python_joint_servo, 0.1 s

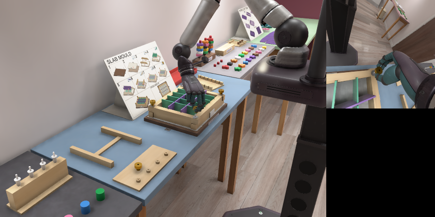R joints 13 56 31 107 0 49 -134, 357 139 968, 0 0 -100, -83 56 0, 18, tips 15 30 124, 24 64 125, 6 63 125, -10 43 56, -22 42 51. Torso joints 860. Base. Camera -125 1206 1524, 46 -77 -44, -86 -52 1
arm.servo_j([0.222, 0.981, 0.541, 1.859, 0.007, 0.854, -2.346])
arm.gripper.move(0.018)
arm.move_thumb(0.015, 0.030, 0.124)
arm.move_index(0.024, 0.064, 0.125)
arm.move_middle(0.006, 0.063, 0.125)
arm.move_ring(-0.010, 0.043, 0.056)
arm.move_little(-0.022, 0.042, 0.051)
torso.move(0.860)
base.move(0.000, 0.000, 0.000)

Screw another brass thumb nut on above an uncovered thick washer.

arm.servo_j([0.218, 0.996, 0.536, 1.853, 0.003, 0.845, -2.348])
arm.gripper.move(0.003)
arm.move_thumb(0.017, 0.044, 0.120)
arm.move_index(0.022, 0.055, 0.123)
arm.move_middle(0.006, 0.057, 0.123)
